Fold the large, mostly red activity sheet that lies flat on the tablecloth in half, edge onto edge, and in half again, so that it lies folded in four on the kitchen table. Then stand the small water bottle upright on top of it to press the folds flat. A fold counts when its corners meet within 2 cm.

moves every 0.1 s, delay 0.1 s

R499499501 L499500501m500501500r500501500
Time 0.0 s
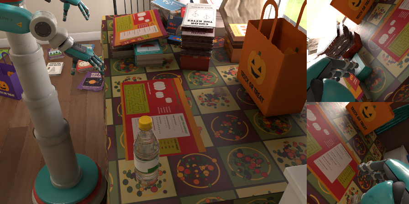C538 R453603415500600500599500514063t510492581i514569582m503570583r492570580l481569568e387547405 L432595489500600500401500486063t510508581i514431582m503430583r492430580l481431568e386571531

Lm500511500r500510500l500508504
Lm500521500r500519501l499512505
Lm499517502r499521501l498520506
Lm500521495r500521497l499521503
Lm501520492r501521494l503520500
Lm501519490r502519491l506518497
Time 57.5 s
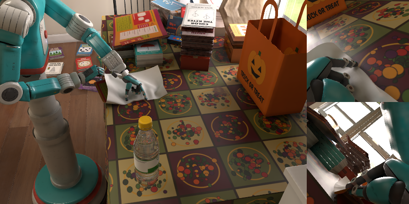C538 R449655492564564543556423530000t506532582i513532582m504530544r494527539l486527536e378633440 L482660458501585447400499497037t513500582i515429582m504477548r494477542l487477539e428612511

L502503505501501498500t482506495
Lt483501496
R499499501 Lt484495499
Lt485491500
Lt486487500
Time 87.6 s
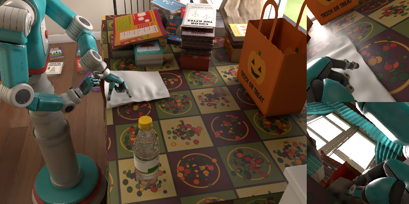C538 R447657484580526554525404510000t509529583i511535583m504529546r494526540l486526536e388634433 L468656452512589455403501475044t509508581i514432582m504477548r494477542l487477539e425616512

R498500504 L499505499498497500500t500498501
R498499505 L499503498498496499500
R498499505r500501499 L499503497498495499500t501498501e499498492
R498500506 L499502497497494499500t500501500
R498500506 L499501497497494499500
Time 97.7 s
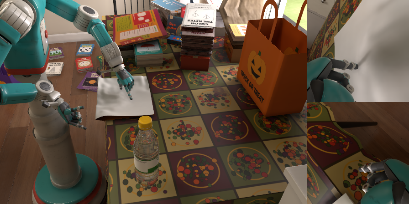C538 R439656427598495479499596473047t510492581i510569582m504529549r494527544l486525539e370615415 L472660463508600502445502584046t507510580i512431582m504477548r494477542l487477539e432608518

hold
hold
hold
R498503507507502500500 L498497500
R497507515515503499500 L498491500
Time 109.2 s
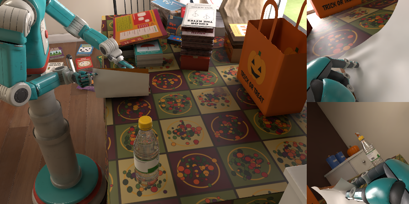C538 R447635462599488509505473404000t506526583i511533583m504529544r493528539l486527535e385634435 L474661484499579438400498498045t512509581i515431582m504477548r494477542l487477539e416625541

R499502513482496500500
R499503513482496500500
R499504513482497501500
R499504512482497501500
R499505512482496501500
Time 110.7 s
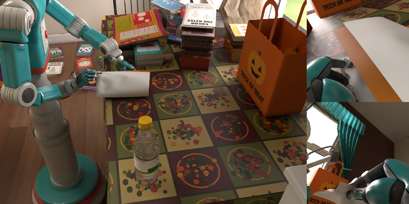C538 R447647479594515531523406474000t505527583i511533583m504529544r493528539l486527535e390634432 L474661484499579438400498498045t512509581i515431582m504477548r494477542l487477539e416625541

R499511503483496500500
R499511502483496500500
R499512501482495501500
R499509501487496501500
R499503501494498500500
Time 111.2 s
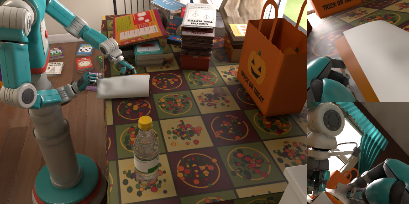C538 R447653480591526532526403505000t505528583i511533583m504529544r493528539l486527535e392632429 L474661484499579438400498498045t512509581i515431582m504477548r494477542l487477539e416625541

R499500500
hold
hold
hold
L498496500
L498492503502500500500
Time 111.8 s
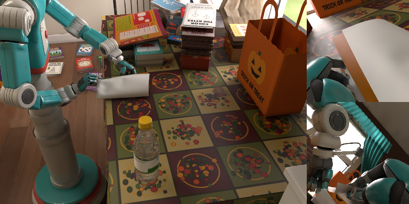C538 R447653480591526532525404506000t505528583i511533583m504529544r493528539l486527535e392632429 L474660485499579439400498498045t511509581i515431582m504477548r494477542l487477539e416625541

L498491514508500500500t498499500
L498490523514501500500
L498482517514505499500
L498474506511510497500t500499501
R499502501 L498471499510513497500
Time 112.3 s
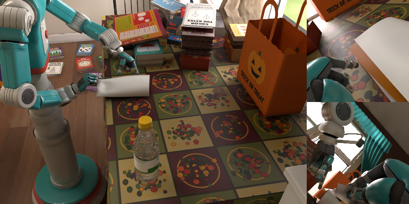C538 R447653480591526532526404506000t505528583i511533583m504529544r493528539l486527535e392632429 L473651492497590457400500508044t509508581i514430582m504477548r494477542l487477539e418620547

R498504502 L497471496510514497500
R498505503 L494476488509514497500t500501500
R498505503 L491483480509514497500
R498503502 L490490475509513497500
L489495472509513496500e513493483
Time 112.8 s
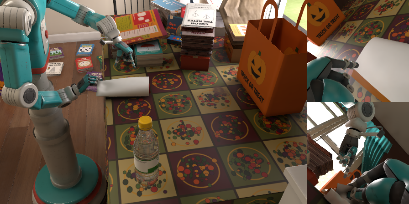C538 R447656481591526532526404506000t505528583i511533583m504529544r493528539l486527535e392633431 L470642485494596473405502531044t509508581i514430582m504477548r494477542l487477539e425614544

L488497471509513496500
L489497474509513497500
L493498484506508499500
hold
hold
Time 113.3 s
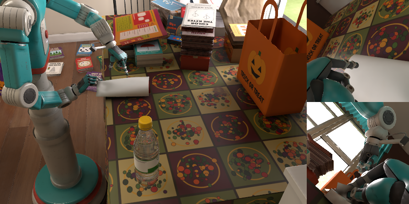C538 R447656481591526532526404506000t505528583i511533583m504529544r493528539l486527535e392633431 L466641474494599486412502547044t509508581i514430582m504477548r494477542l487477539e429612537

hold
R498502500 L497503497500502499500
R497504500 L496507492502503499500
R496504500 L496508490503504499500
R496504500 L496508491503504499500
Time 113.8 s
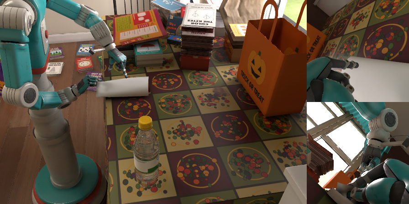C538 R446657481591526532525403506000t505528583i511533583m504529544r493528539l486527535e392633432 L465643472495599488413501550044t509508581i514430582m504477548r494477542l487477539e429612534

R496504500 L496509491502504499500
R496503500 L496508491502503499500
L498504495501502499500
R498500500
hold
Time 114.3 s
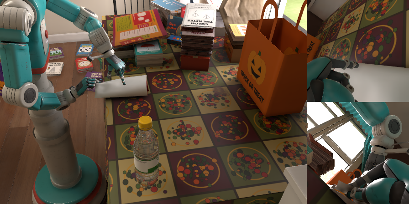C538 R445659481591526532525404506000t505528583i511533583m504529544r493528539l486527535e391634432 L464647468496600491416501554044t509508581i514430582m504477548r494477542l487477539e429613531

hold
hold
hold
hold
hold
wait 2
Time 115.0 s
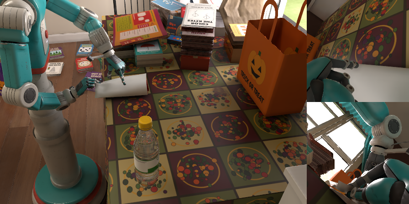C538 R445659481591526532526404506000t505528583i511533583m504529544r493528539l486527535e391634432 L464647468496599491416501554044t509508581i514430582m504477548r494477542l487477539e429613531

hold
hold
hold
L498511504
L498522507
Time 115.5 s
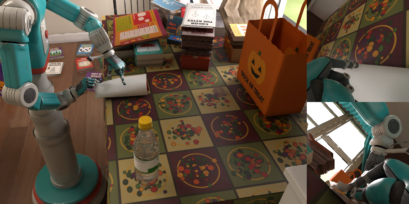C538 R445659481591526532526404506000t505528583i511533583m504529544r493528539l486527535e391634432 L464649469496600491416501554044t509508581i514430582m504477548r494477542l487477539e429614531

L498524505
L498521502
L499513501
L499504501
hold
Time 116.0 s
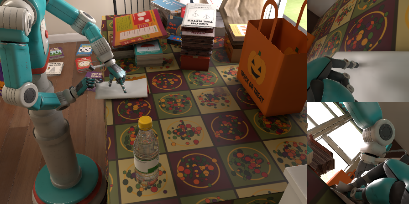C538 R445659481591526532526404506000t505527583i511533583m504529544r493528539l486527535e391634432 L464657470496599491416501554044t509508581i514430582m504477548r494477542l487477539e426617531

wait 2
L499506500
L499511500
L499508500
L499501500
L499491501
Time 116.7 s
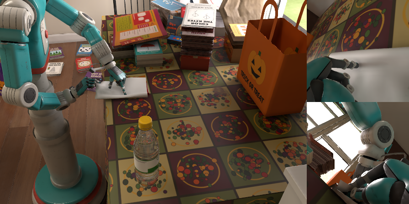C538 R445659481591526532525404506000t505527583i511533583m504529544r493528539l486527535e391634432 L464660470496599491416502554045t509509581i514431582m504477548r494477542l487477539e426618530

L501481500
L513478500500501500500t500499500
L525482500500503500500
L532496500500504500500
L530511500500504500500t500499501e511485477
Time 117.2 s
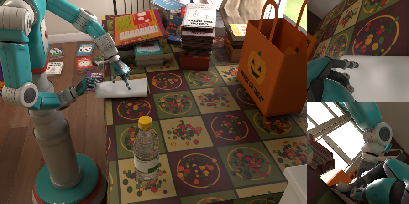C538 R445659481591526532526404506000t505527583i511533583m504529544r493528539l486527535e391634432 L472652470495599491418501557044t509508581i514430582m504477548r494477542l487477539e430612527

L518520501t500498501e506491480
L507521502500500499500t500499501e500500485
L500514501t500501500
Lt500502499
R499500501
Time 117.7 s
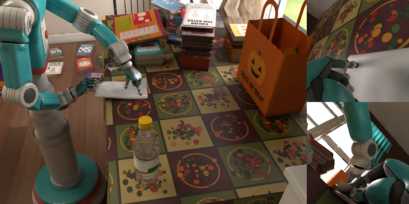C538 R445658481591526532525403506000t505527583i511533583m504529544r493528539l486527535e391634432 L479660469495599491419501559043t509508581i514431582m504477548r494477542l487477539e431610521

hold
Lt500499501
R499499501 Lt500498501
R499494501t505506499i501495498m500500501r500500501l500500501
R499489501t505496500i499505500m500501502l500499502 Lt500501500
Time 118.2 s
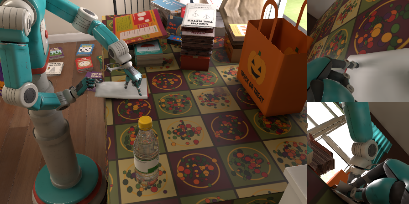C538 R445658481591526532526404506000t505527583i511533583m504529544r493528539l486527535e391634432 L479660469495600491419501559044t509508581i515431582m504477548r494477542l487477539e431610521

R499491500t505489499i498512500m500500503r500498503l500500502
R497496500t505488499i498513500m500500504r500499503l500500502e502499497
R491499498m500500501r500499503l500500501e500498496
R484499495t501496500i500504500m500500501l500500501
R480498489t500499500m500500501
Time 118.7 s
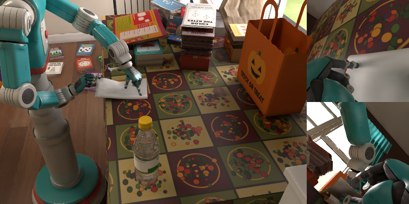C538 R442655480591526532526404506012t510516582i510546583m504529548r493526543l485526538e390632429 L479660469495600491419501559044t509508581i515431582m504477548r494477542l487477539e431610520

R479498484
R482496476
R487494467l501499501 L497500502
R494491457 L498491502
R500489453501501499500 L497480501500501499500
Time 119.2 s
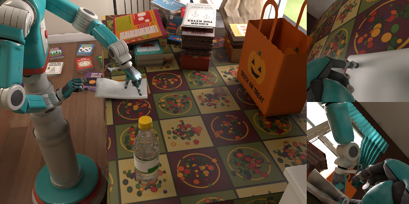C538 R434654467591526532526404506012t510515582i510546583m504529549r493526544l486526539e386624417 L479659469495600492419501559044t509508581i514431582m504477548r494477542l487477539e431610522

R502490459506505499500 L490476501500508499500e506490516
R503492467512510498500 L483480501501515498500e505490519
R503493471514512497500 L479488502501519498500
R503493472515511497500 L479495501501520498500
R505493472515511497500 L480499501501520498500
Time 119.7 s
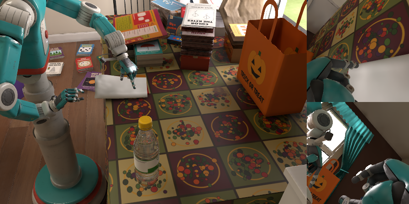C538 R435649446595518523522403487012t510515582i510546583m504529549r493526544l486526539e385620412 L472651470496600494434502575045t509509581i514431582m504477548r494477542l487477539e433607530

R506492472515512497500 L480500500501519498500t500499500
R508490474515512497500 L480500501501519498500
R509488476514511497500 L480499501501519498500
R511486478514511498500 L480499501501519498500t500499501
R512485480514511498500 L481500501501518498500
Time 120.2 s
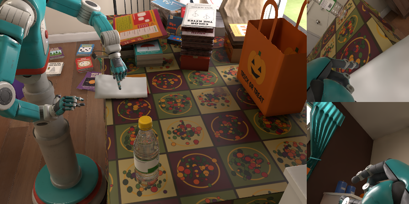C538 R440643431599509507511410457012t510515582i510546583m504529549r493526544l486526539e385617410 L462651470498600497465502594044t509508581i514431582m504477548r494477542l487477539e433607535

R507490488509507498500 L488500501501512499500
Lt500501500
L498499501
hold
R500498500501501500500 L497501501500501500500
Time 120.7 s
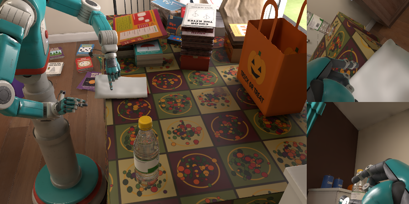C538 R442640427600506499505415447012t510515582i510546583m504529549r493526544l486526539e386617410 L459651470499600498479502598044t509508581i514431582m504477548r494477542l487477539e433607535

R506492493506505499500 L491507500501508499500t500501500
R512486485511509498500 L486515500501514498500
R514483481514511497500e501497497 L489522500500510499500
R514483481515511497500e497499500 L495524501500504500500
R514482481515511498500e499499500 L498515501
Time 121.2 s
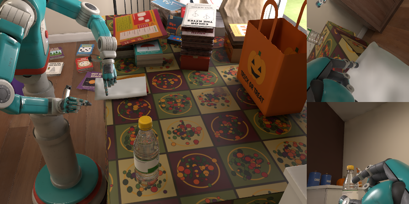C538 R448634419599504485493427432012t510515582i510546583m504529549r493526544l486526539e386615408 L455659470500600499493501600045t509509581i514430582m504477548r494477542l487477539e431611533

R515482481515511497500 L500505501
R515483481515511497500 L511503503
R516483481515511498500 L523503505t500499500
R516482481514511498500 L529503506
R515482481514512497500 L528503507
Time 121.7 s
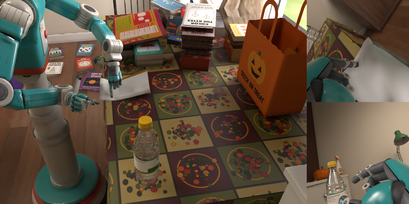C538 R457625407594506467474449418012t510515582i510546583m504529549r493526544l486526539e389615408 L463660471500600499493501600046t512509581i515430582m504477548r494477542l487477539e432610528

R515482481515512497500 L517503505t497497501
R515482481515511497500 L506501503
R515481481514511497500 L501491502t497497501
R515481481514511498500 L498480501t497499500
R514481481515511498500e520508508 L490475500500498499500
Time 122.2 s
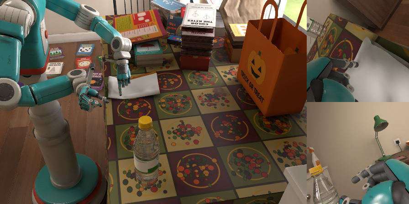C538 R465615396586513450454474415012t510515582i510546583m504529549r493526544l486526539e396617409 L468656472500600499493501600043t509507581i514430582m504477548r494477542l487477539e433608527

R513482481515511497500e524511513 L481478499500497499500e504489520
R515484480514511497500e530512518 L477486499499497500500t500499500
R518487479514511497500e535508519 L479494498499497500500
R525493476511508498500e537498514 L486499499
R528497474506505499500 L494500500500499500500
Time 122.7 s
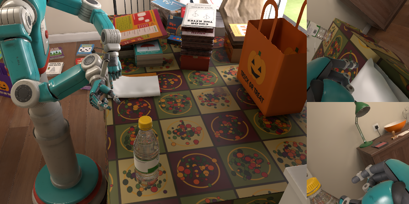C538 R475609383576523439438498422012t510515582i510546583m504529549r493526544l486526539e412621416 L459650471501600499488502599042t509506581i514430582m504477548r494477542l487477539e433605535

R518499483 Lt500499500
R505499494501501500500
hold
hold
hold
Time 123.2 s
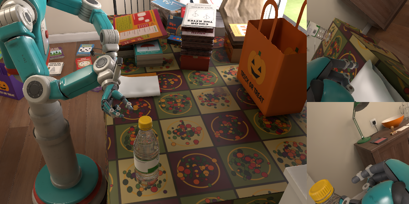C538 R480609379574525438436500423012t510515582i510546583m504529549r493526544l486526539e417619417 L459650471501600499488501599041t509505581i514430582m504477548r494477542l487477539e433605535

hold
L499509499500499500500
L499518497500498500500
L498519498
L498516500
L498513501
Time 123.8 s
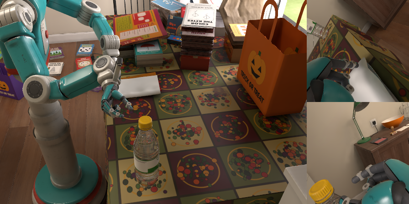C538 R480609378574524438436500423012t510515582i510546583m504529549r493526544l486526539e417619417 L459657470501600499486501599041t509505581i514430582m504477548r494477542l487477539e432609532

L499510501
L499506501
L498504501t500499501
hold
hold
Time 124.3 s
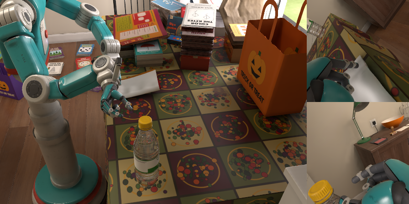C538 R480609379574524438436500423012t510515582i510546583m504529549r493526544l486526539e417618417 L459660470501600499486501599041t509505581i514431582m504477548r494477542l487477539e431610531

Lt500501500
hold
Lt500502500
hold
Lt500503499
Rt500498501i500504501m500500503
Rt500491502i500511502m499502515
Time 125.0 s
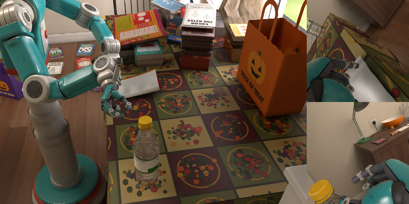C538 R480609379574524438436500423013t510515582i510547583m504529549r493526544l486526539e417619417 L459660470501600499486501599041t509506582i514431582m504477548r494477542l487477539e431610531

Rt500483501i502517501m499517529 Lt500502500
Rt500480498i505518498m500534529
Ri504512497m501537518
Rt500492498i503507498 Lt500503499
Rm501512500
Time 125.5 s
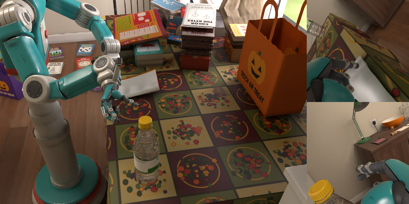C538 R480609379574524438436500423062t510494581i514566583m504565583r493526544l486526539e417619417 L459660470501600499486501599041t509506582i514431582m504477548r494477542l487477539e431610531

Ri501503499m500505500
R501500499t500507501i501498500m500495500 Lt500502500
R514503491i501497500m500495500
R526507483t500507501i500498500m500495500
R527508481t500504500m500495500 Lt500503499
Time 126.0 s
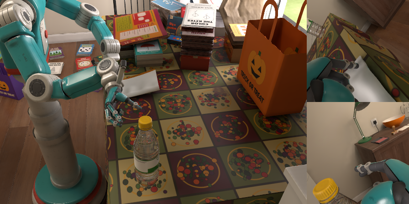C538 R486611374574524438436500423054t510499582i516563584m504564583r493526544l486526539e422616418 L459660470501600499486501599041t509505582i514431582m504477548r494477542l487477539e431610531

R520506485t500503500i500502499m500495500
R510502492t500503500i500502499m500495500
R502500498t500504500i500507498m500495500 Lt500502500
Rm500495500
Rt500503500m500495500
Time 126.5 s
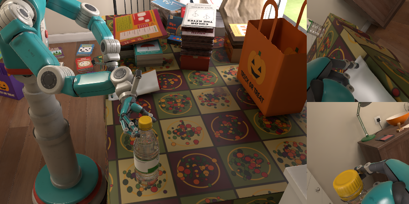C538 R492613370574524438436500423047t510504582i515566583m504556583r493526544l486526539e428612420 L459660470501600499486501599041t509505582i514431582m504477548r494477542l487477539e431610531

Rt500503500m500495500 Lt500503499
Rt500503500m500495500
R498498501t500503500m500495500
Rt500503500m500495500 Lt500502500
Rt500503500m500495500
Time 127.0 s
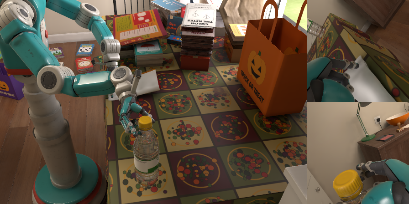C538 R492612370574524438436500423040t510509582i515568583m504548583r493526544l486526539e428612420 L459660470501600499486501599041t509505582i514431582m504477548r494477542l487477539e431610531

R498499502t500504500m500495500
Rm500495500 Lt500503499
Rt500504500m500500499
Rt500504500m500501500
Rt500508498i500497501m500494498 L498498502t500502500
Rt501517495i500492502m499489496r500500498l500500498 L498487502
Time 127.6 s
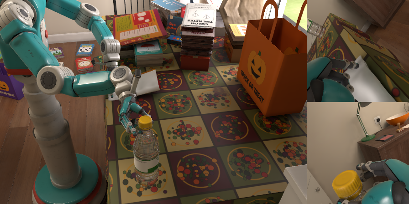C538 R492612370574524438436500423035t510513582i515568583m504548583r493526544l486526539e428612420 L459660470501600499486501599041t509506582i514431582m504477548r494477542l487477539e431610532

Rt502523492i500487503m499484494 L498480501499496501500
Rt502521493 L498480502498489503500t500502500
Rt502520492i500492500m500482493r500500498l501500498 L498484503498485504500
L499486503498483504500
Rt501519493i500497500m498480492r500500498 L500487504498483504500
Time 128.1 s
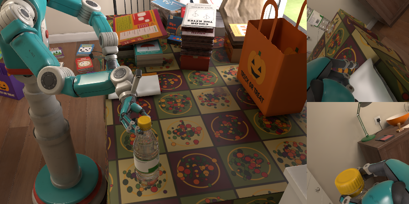C538 R492612370574525438436500423023t511518581i515553585m506548584r493526541l486526537e428613419 L459651471496600497470502595045t509509581i514431582m504477548r494477542l487477539e432606536

Rm496480491r500500498l500500498 L502488506497483504500
L504490507497483504500t500499500
L507493507498483505500e501497504
L508495508498483505500
L509497509498483504500t500498501
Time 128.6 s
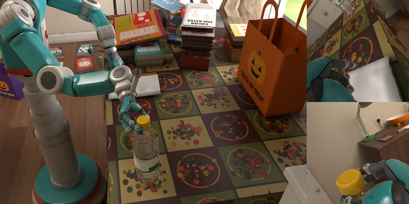C538 R492612370574524438436500423022t510518581i515552585m500547584r493526539l486526535e428613419 L462646473490599491441502581044t509508581i514431582m504477548r494477542l487477539e432606540

L509498509497483504500
L509499509497483505500t500499500
Rt500519493m504480491r500501499l500501500 L507500507498486504500t500502500
hold
Lt500501500
